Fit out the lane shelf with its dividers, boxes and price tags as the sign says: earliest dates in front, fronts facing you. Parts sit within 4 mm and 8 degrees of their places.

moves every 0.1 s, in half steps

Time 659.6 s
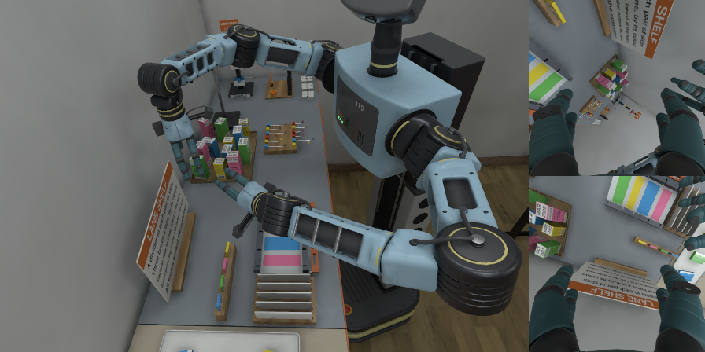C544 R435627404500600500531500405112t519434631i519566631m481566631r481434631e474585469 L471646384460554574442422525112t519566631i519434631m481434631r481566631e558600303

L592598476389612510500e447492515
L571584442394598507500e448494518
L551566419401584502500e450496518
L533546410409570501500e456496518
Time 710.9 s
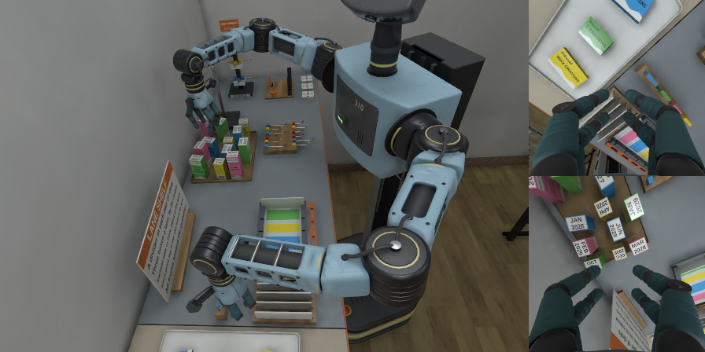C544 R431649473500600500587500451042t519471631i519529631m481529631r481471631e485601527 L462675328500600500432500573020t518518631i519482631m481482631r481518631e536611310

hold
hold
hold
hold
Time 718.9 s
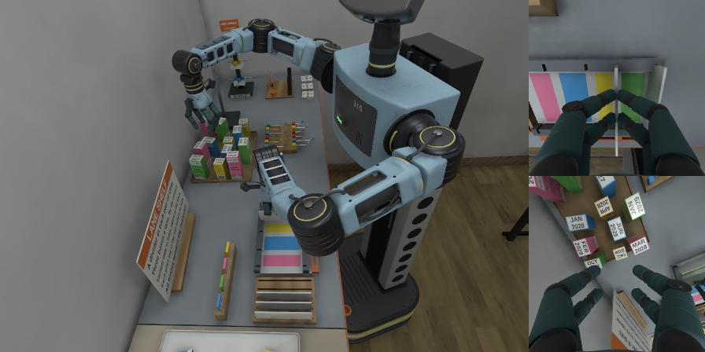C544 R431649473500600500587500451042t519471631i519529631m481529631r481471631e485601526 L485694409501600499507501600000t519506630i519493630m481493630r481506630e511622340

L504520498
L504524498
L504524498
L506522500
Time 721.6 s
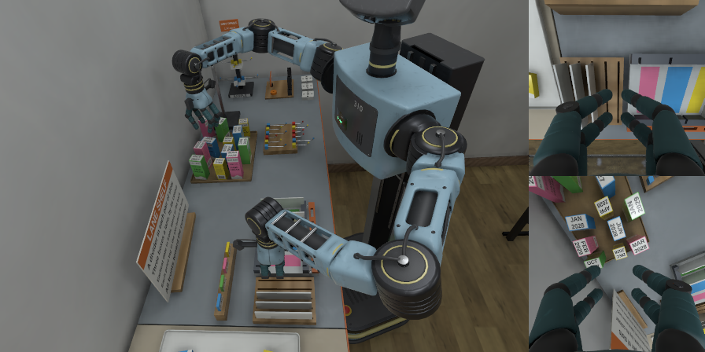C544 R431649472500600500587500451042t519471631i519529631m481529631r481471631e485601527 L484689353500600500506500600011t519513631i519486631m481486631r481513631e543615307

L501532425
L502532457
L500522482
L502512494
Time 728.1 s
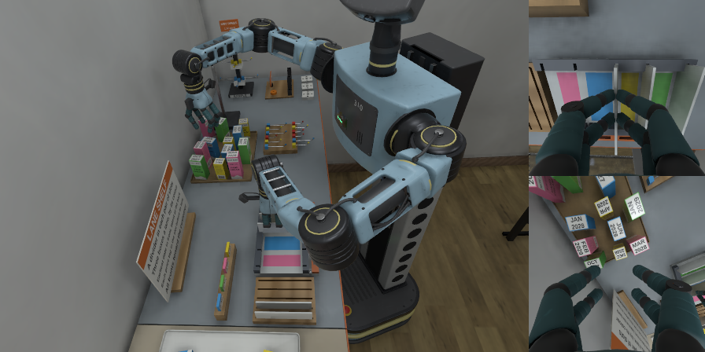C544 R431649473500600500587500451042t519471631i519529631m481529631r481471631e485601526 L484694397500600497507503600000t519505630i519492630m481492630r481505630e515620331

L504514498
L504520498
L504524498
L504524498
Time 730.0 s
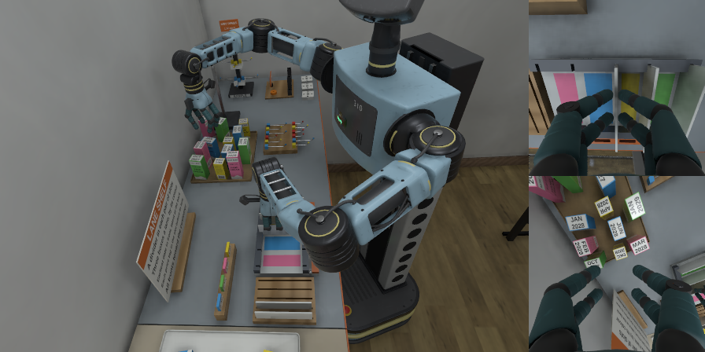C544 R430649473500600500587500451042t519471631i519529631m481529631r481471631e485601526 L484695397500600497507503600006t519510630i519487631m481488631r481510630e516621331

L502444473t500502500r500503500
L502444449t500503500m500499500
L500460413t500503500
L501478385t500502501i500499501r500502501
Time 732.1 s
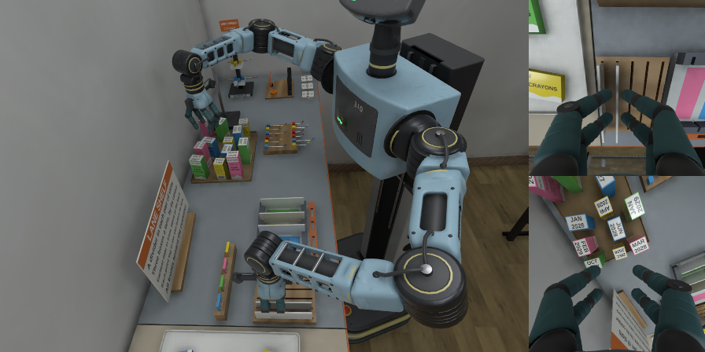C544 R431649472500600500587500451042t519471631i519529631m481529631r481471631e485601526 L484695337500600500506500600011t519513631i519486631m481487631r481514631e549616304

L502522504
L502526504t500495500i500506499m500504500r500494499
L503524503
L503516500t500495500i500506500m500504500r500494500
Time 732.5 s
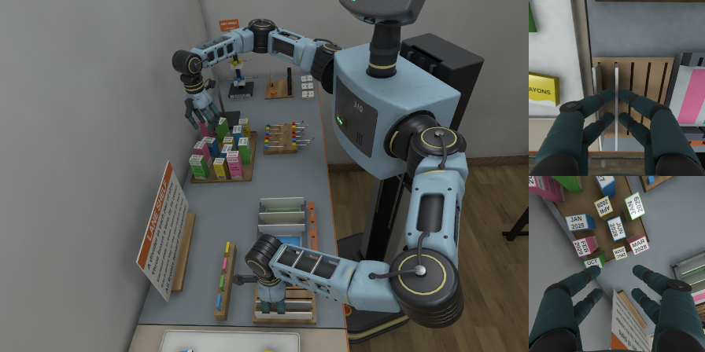C544 R431649472500600500587500451042t519471631i519529631m481529631r481471631e485601526 L484699338500600500506500600003t519509631i519490631m481489631r481509631e548617305

Lt500495500i500505500m500504500r500496500
L501504498t500499500i500499500m500504500r500501500
Lt500496498i500507497m500506498r500494497
Lt500486493i500522488m500519490r500479489
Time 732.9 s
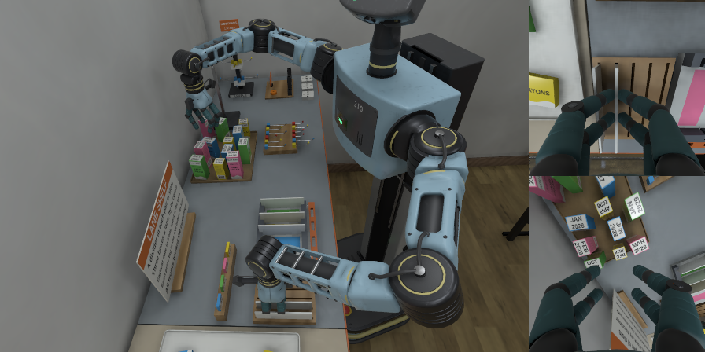C544 R431649472500600500587500451042t519471631i519529631m481529631r481471631e485601526 L484699338500600500506500600001t519508631i519491631m481491631r481509631e548618305

Lt500478486i500533478m500531479r500468478
Lt500476485i500536474m500534475r500465475
L503500500
hold
Lr500467476
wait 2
L503494500
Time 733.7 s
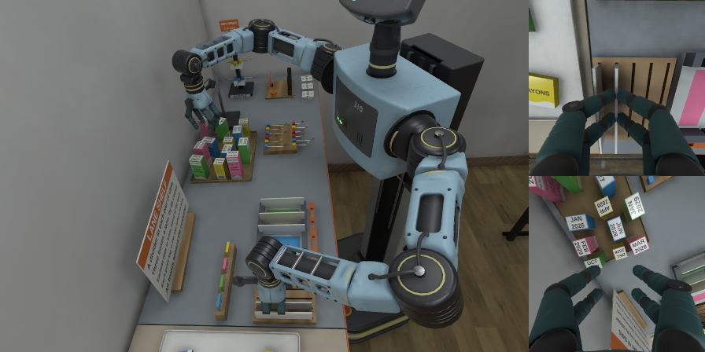C544 R431649472500600500587500451042t519471631i519529631m481529631r481471631e485601526 L484700338500600500506500600000t519506630i519492631m481493630r481506630e548618305

L503486500
L502466501
L502450507
L500436524
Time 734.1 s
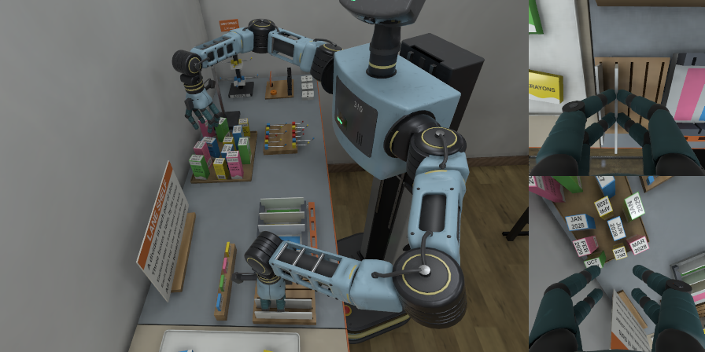C544 R431649472500600500587500451042t519471631i519529631m481529631r481471631e485601526 L484694338500600500506500600000t519506630i519492631m481493630r481506630e548616305

L502434549e486476504
L500442579e466476513
L501456606
L501470625
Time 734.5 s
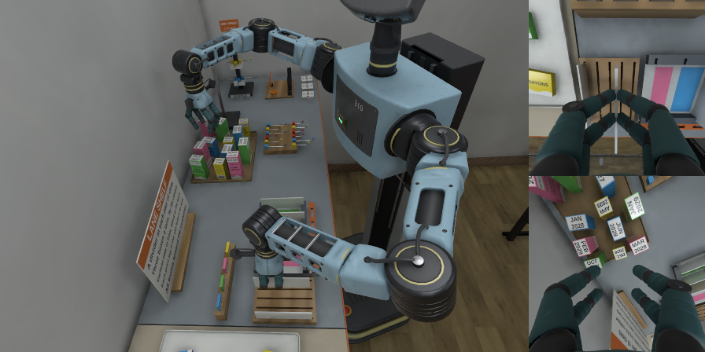C544 R431649472500600500587500451042t519471631i519529631m481529631r481471631e485601526 L483686348500600500506500600000t519506630i519492631m481493630r481506630e545613306

L502480633
L503488634
L504498630
L504514609
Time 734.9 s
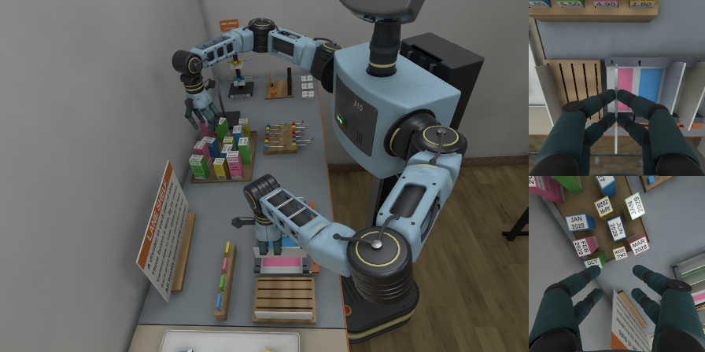C544 R431649472500600500587500451042t519471631i519529631m481529631r481471631e485601527 L483684372500600499506501600000t519506630i519493631m481493630r481506630e532613313

L504526582
L502532549
L503532527
L502522510
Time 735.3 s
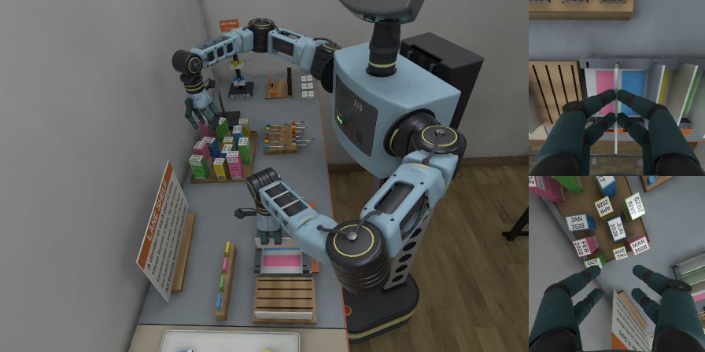C544 R431649473500600500587500451042t519471631i519529631m481529631r481471631e485601527 L483689380500600499506501600000t519506630i519493631m481493630r481506630e526616319

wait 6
L504498498
hold
hold
hold
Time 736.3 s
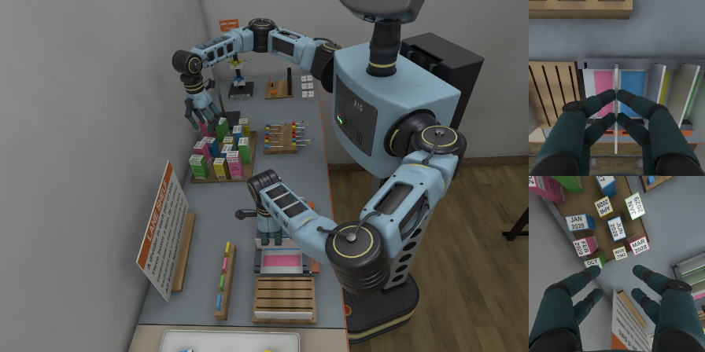C544 R431649472500600500587500451042t519471631i519529631m481529631r481471631e485601527 L484690380500600500506500600000t519506630i519493631m481493630r481506630e526617319

L501500498
L503502500
L503506500
L503510500t500478486i500535473m500534474
L503514500
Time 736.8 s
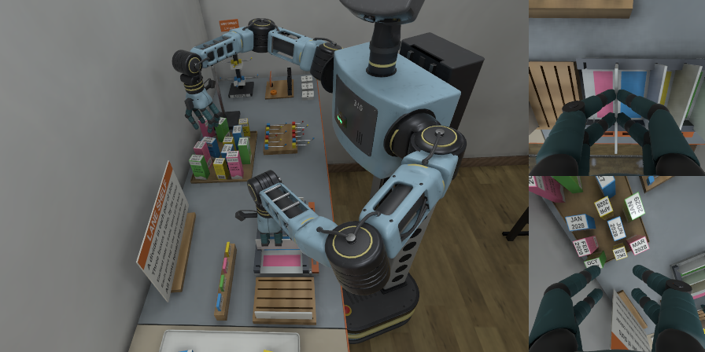C544 R431649472500600500587500451042t519471631i519529631m481529631r481471631e485601527 L484691380500600500506500600000t519506630i519493631m481493630r481506630e526617319

L503518500499500502500
L503518500
L501516498
hold
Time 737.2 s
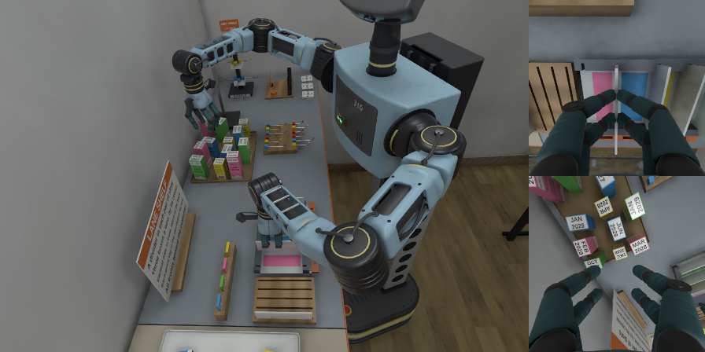C544 R431649473500600500587500451042t519471631i519529631m481529631r481471631e485601527 L483694380500600499506501600000t519506630i519493630m481493630r481506630e525619319

L504508498
L504506498
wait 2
L504510498
L504514498
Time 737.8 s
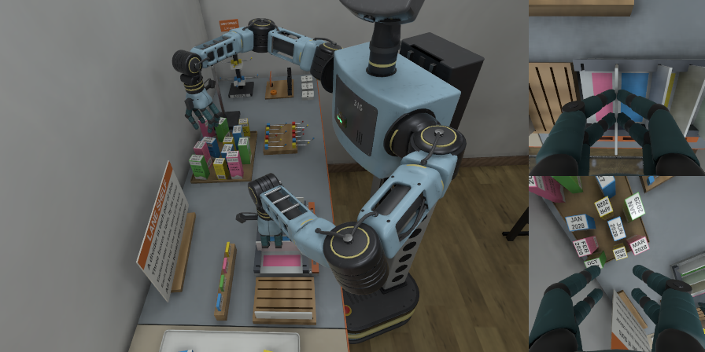C544 R431649473500600500587500451042t519471631i519529631m481529631r481471631e485601527 L483694380500600499506501600000t519506630i519493630m481493630r481506630e525619320

L504520498
L504524498
L504524498
L504522498
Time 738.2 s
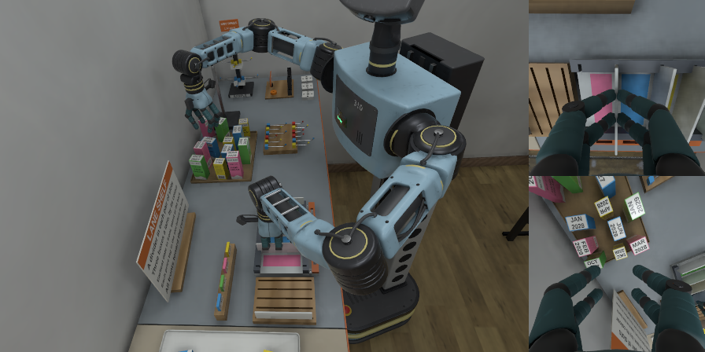C544 R431649473500600500587500451042t519471631i519529631m481529631r481471631e485601527 L483697380500600499506501600000t519506630i519493630m481493630r481506630e525620320

hold
L503516497
Lt500477486i500535475m500533476r500467475
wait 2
L503512497
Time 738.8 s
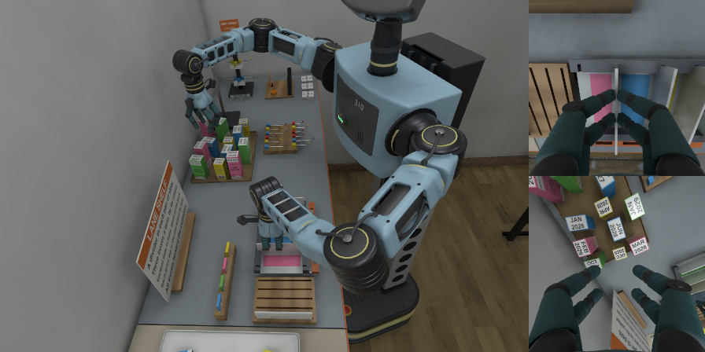C544 R431649473500600500587500451042t519471631i519529631m481529631r481471631e485601526 L483697380499600499506501600000t519506630i519493630m481493630r481506630e525620320

L503508497t500482490i500528483m500526484r500474483
L503504497t500494497i500510495m500510495r500490495
L503502497t500501500i500499500m500499500r500501500
L503498497t500503500i500497500m500497500r500503500
L503494497t500503500i500497500m500497500r500503500e500488497
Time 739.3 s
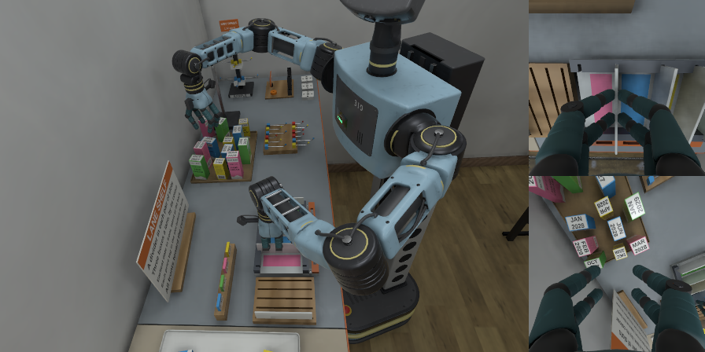C544 R431649473500600500587500451042t519471631i519529631m481529631r481471631e485601526 L483697380500600499506501600001t519508630i519491631m481491630r481508630e525620320

L503478497
L504462495
L504448480
L504446459t500502500i500499500r500502500
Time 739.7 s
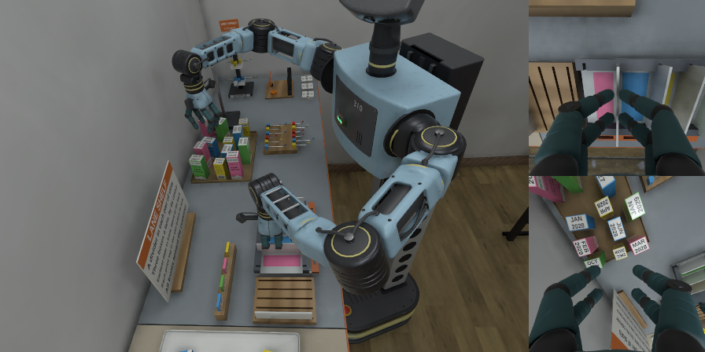C544 R431649472500600500587500451042t519471631i519529631m481529631r481471631e485601527 L483693380499600499506501600005t519510630i519489631m481489630r481510630e526617319

L501462425i500498500m500499500
L501480398t500503501m500498501r500503501
L500500374501500498500
L502512362
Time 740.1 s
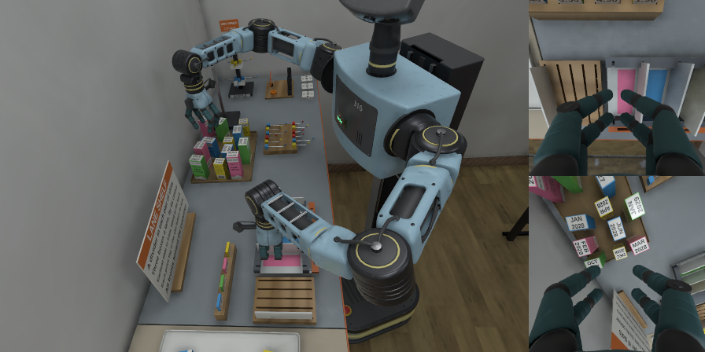C544 R431649473500600500587500451042t519471631i519529631m481529631r481471631e485601527 L483688366500600500506500600010t519513631i519487631m481488631r481513631e535614311

L502518357
L503520358
L502522365
L502524381
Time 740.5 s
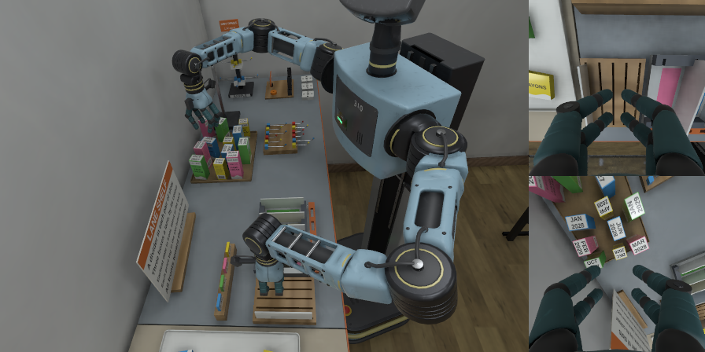C544 R431649472500600500587500451042t519471631i519529631m481529631r481471631e485601527 L483691343500600501506499600010t519513631i519487631m481487631r481513631e547615305

L501524409
L502520439
L503514469
hold
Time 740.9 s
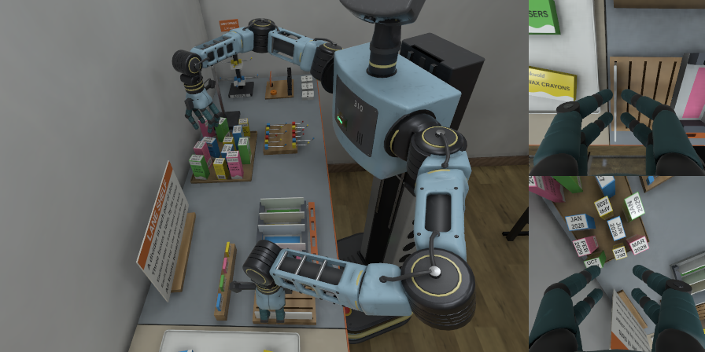C544 R431649472500600500587500451042t519471631i519529631m481529631r481471631e485601527 L483694331500600500506500600010t519513631i519487631m481487631r481513631e551616304

hold
L501500498
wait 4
L502498501
L500498503
hold
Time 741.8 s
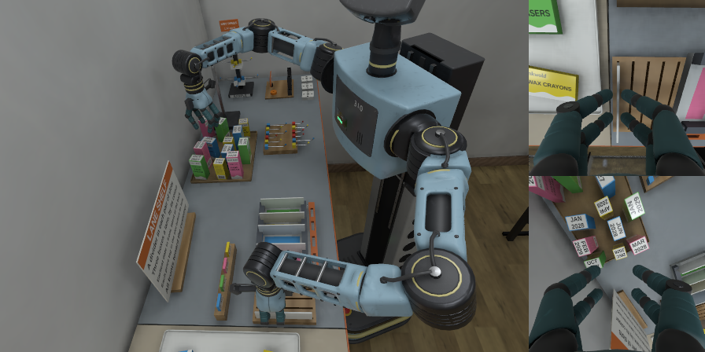C544 R431649472500600500587500451042t519471631i519529631m481529631r481471631e485601526 L483695331500600500506500600010t519513631i519487631m481487631r481513631e551616304

hold
hold
L503506503
L503514503
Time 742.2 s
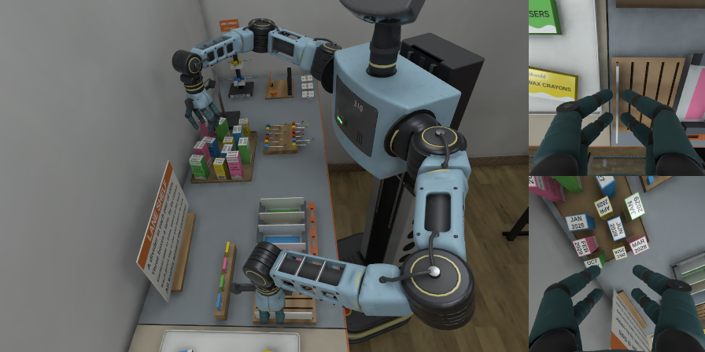C544 R431649472500600500587500451042t519471631i519529631m481529631r481471631e485601527 L483695331500600500506500600010t519513631i519487631m481487631r481513631e551616304

L503522503e492504503
L503526500t500495500i500504500m500505500r500495500e489500504
L503522500e492504503
L502516501t500495500i500504500m500505500r500495500e496504502
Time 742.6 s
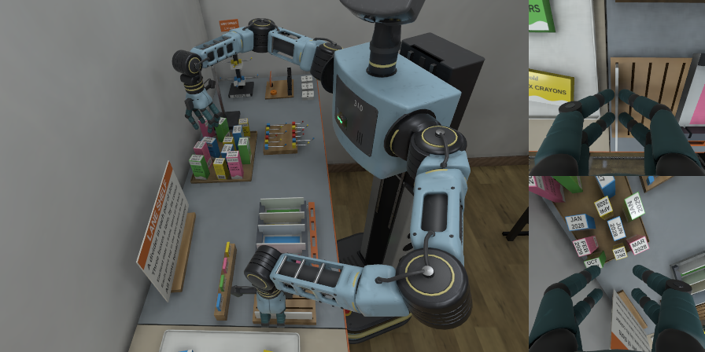C544 R431649472500600500587500451042t519471631i519529631m481529631r481471631e485601527 L483698331500600500506500600005t519510631i519489631m481490631r481510631e550616304

Lt500495500i500504500m500505500r500495500
Lt500499500i500504500m500501500r500499500
Lt500495497i500507497m500508496r500492496
L503502500t500486492i500521488m500523487r500478487
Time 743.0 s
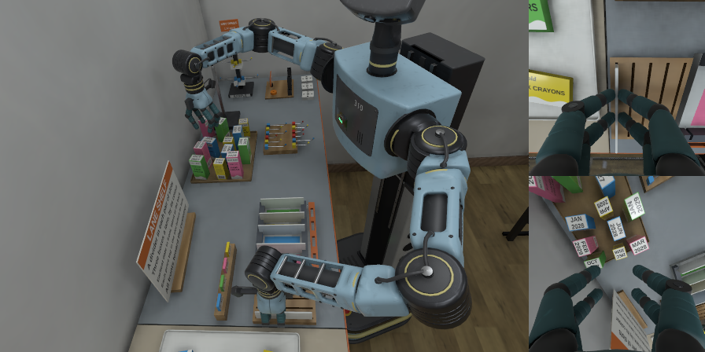C544 R431649472500600500587500451042t519471631i519529631m481529631r481471631e485601527 L483699331500600500506500600000t519508631i519492631m481492631r481508631e550617304

Lt500477486i500532478m500534476r500467477
Lt500476485i500534475m500535473r500465474
Lt500477486m500535474r500466475
hold
Li500533476
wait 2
L502494501
